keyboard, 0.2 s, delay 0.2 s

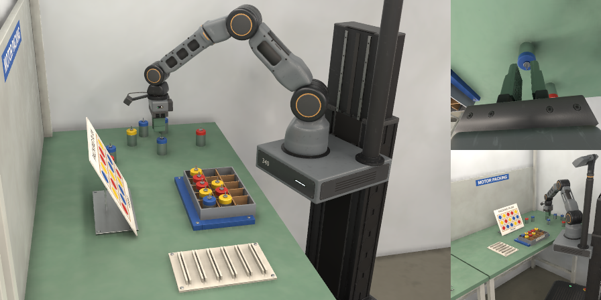R -207 668 1736, 1 100 0, -25 0 97, 18. Base. Camera 770, 1 40 92, 100 -3 0

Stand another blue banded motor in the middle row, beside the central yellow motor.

> d1 f14
